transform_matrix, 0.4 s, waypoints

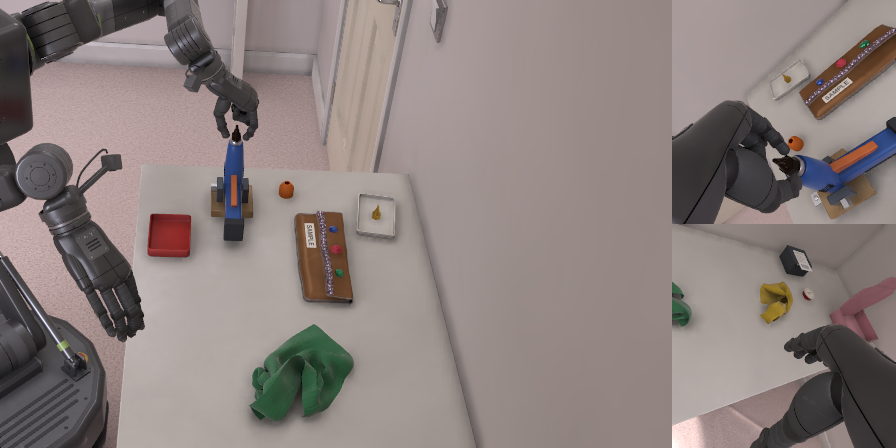R 603 -119 301, 0 0 -100, 100 0 0, 96, tips 15 -12 123, 21 106 124, 4 106 125, -13 107 122, -28 104 102. L 340 431 193, -1 0 -100, -76 -65 1, 14, tips 15 -28 124, 15 -68 125, 6 -45 63, -10 -42 56, -22 -41 51. Base. Camera 1341 -701 1316, -40 63 -66, 77 63 13
right matrix: -0.001 1.000 -0.003 0.603 1.000 0.001 -0.001 -0.119 -0.001 -0.003 -1.000 0.301; gripper: 0.096; thumb: 0.015 -0.012 0.123; index: 0.021 0.106 0.124; middle: 0.004 0.106 0.125; ring: -0.013 0.107 0.122; little: -0.028 0.104 0.102
left matrix: 0.647 -0.763 -0.012 0.340 -0.763 -0.647 -0.005 0.431 -0.004 0.012 -1.000 0.193; gripper: 0.014; thumb: 0.015 -0.028 0.124; index: 0.015 -0.068 0.125; middle: 0.006 -0.045 0.063; ring: -0.010 -0.042 0.056; little: -0.022 -0.041 0.051
base: 0.000 0.000 0.000

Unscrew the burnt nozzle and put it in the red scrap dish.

right matrix: 0.000 1.000 -0.002 0.603 1.000 0.000 -0.001 -0.120 -0.001 -0.002 -1.000 0.302
left matrix: -0.172 -0.985 -0.002 0.339 -0.985 0.172 -0.002 0.431 0.002 0.001 -1.000 0.194; thumb: 0.015 -0.026 0.124; index: 0.015 -0.067 0.125; middle: 0.006 -0.042 0.071; ring: -0.010 -0.040 0.062; little: -0.021 -0.039 0.056
